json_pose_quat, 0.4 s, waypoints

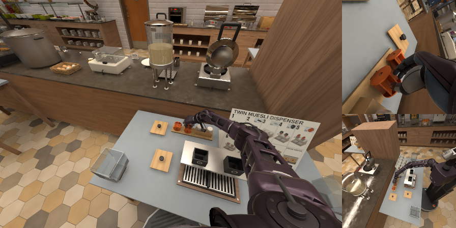R 588 -269 70, 24 -13 -96, 49 87 0, 15, tips 12 25 105, 20 53 106, 5 53 105, -8 34 55, -18 33 50. Base. Head -14 46. Camera 130 -23 713, 68 -17 -72, -25 -97 0
{"arm": {"position": [0.588, -0.269, 0.070], "rotation": [0.135, 0.252, 0.957, -0.035], "gripper": 0.015, "thumb": [0.012, 0.025, 0.105], "index": [0.020, 0.053, 0.106], "middle": [0.005, 0.053, 0.105], "ring": [-0.008, 0.034, 0.055], "little": [-0.018, 0.033, 0.050]}, "base": [0.000, 0.000, 0.000], "head": [-0.251, 0.799]}

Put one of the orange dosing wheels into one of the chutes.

{"arm": {"position": [0.588, -0.269, 0.062], "rotation": [0.136, 0.252, 0.957, -0.035], "gripper": 0.014, "thumb": [0.012, 0.028, 0.105], "index": [0.020, 0.050, 0.106], "middle": [0.005, 0.051, 0.105], "ring": [-0.008, 0.034, 0.056], "little": [-0.017, 0.033, 0.050]}, "head": [-0.248, 0.798]}
